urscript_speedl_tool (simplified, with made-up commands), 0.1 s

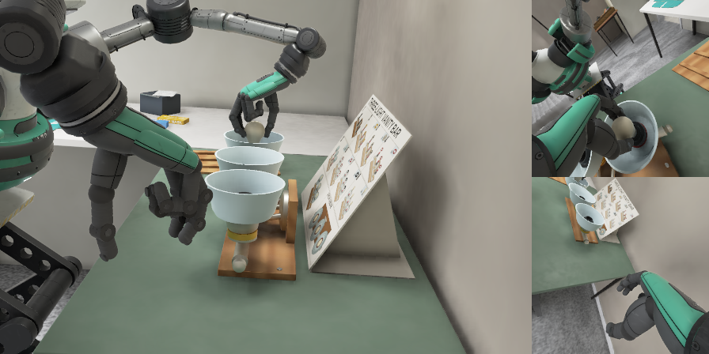R -100 224 506, 1 100 -1, 75 0 66, 62, tips 14 8 124, 23 85 125, 6 85 126, -10 40 66, -22 39 60. L -8 283 1224, -1 100 -1, 100 1 7, 34, tips 17 -21 124, 24 -70 126, 6 -70 125, -10 -43 56, -22 -42 51. Base. Camera 457, 2 30 95, 100 -6 0

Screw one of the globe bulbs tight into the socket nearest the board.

right: speedl(in_tool([0.000, 0.000, 0.000, 0.00, 0.00, 0.00]), a=5)
right: rq_move(91)
right: set_thumb([0.000, 0.000, 0.000])
right: set_index([0.000, 0.000, 0.000])
right: set_middle([0.000, 0.000, 0.000])
right: set_ring([0.000, 0.000, 0.000])
right: set_little([0.000, 0.000, 0.000])
left: speedl(in_tool([0.003, 0.003, -0.001, -0.07, 0.06, 1.10]), a=5)
left: rq_move(206)
left: set_thumb([0.001, -0.064, -0.020])
left: set_index([-0.006, 0.034, 0.000])
left: set_middle([-0.002, 0.034, -0.012])
left: set_ring([0.000, 0.000, 0.000])
left: set_little([0.000, 0.000, 0.000])
set_base([0.000, 0.000, 0.00])
